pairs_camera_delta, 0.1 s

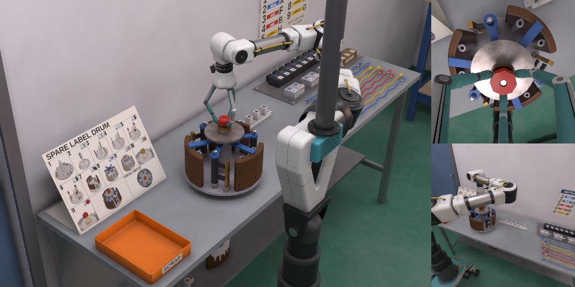R 32 -82 2276, 1 83 55, 100 0 -2, 44, tips 0 -28 200, 26 15 200, -23 14 200. Base. Camera 1463, 1 -83 -56

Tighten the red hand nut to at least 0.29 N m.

position x=+0 y=+0 z=+0 rotation rx=+0.4 ry=+27.7 rz=+18.1 grip=-6 thumb thumb_x=+0 thumb_y=+4 thumb_z=-1 index index_x=-6 index_y=-3 index_z=-1 middle middle_x=+5 middle_y=-4 middle_z=-2 | base forward=+0 left=+0 turn_left=+0.0
